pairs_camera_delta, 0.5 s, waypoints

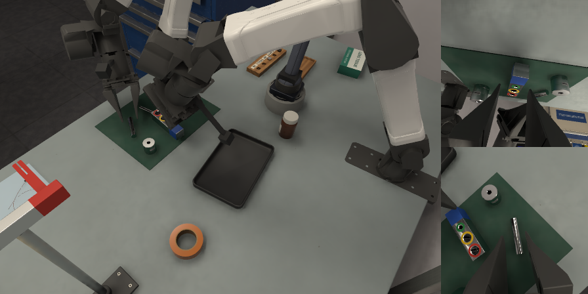R -217 -74 701, 16 92 35, -95 24 -20, 32. L -98 -58 681, -42 17 89, -70 56 -44, 42. Camera 559, 2 -61 -80

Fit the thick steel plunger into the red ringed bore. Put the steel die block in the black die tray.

R: position x=+2 y=+14 z=+21 rotation rx=-0.1 ry=-0.2 rz=+1.1 grip=+1 | L: position x=-3 y=+18 z=+23 rotation rx=+0.2 ry=-0.6 rz=+0.2
